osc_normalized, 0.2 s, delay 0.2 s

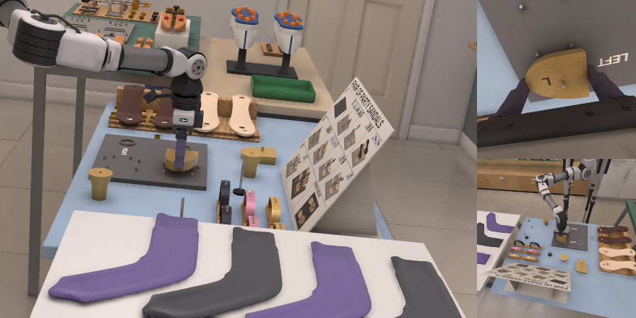R 699 -126 52, 0 0 -100, 1 100 0, 89. Base. Camera 703 -1860 687, 7 94 -34, 99 -3 12

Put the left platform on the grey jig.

[0.006, -0.005, -0.015, 0.000, 0.000, 0.000, -0.42, 0.000, 0.000, 0.000]
